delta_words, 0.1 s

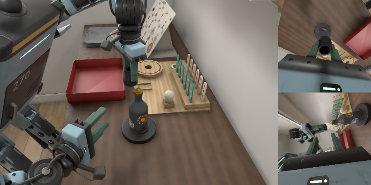R -102 441 460, 47 1 88, 0 100 -1, 44. L -31 418 646, 0 100 1, -51 -1 86, 37. Base. Camera 695, 0 61 79, 100 1 0

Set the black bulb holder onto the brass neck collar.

R away 1 L left 1 down 12 near 9 ccw 1 close 7
